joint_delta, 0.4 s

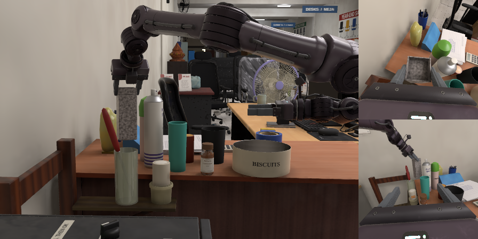R joints 71 -6 -98 88 9 -14 -109, 371 395 222, 17 98 -3, 98 -17 0, 100. L joints 27 108 -30 60 -53 25 84, 426 797 273, 64 22 -74, 32 -95 0, 60. Torso joints 625. Camera -813 597 376, 99 2 -16, 2 -100 1

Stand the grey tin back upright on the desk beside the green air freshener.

R501501501501499499501500 L178496694395607552592490 T499
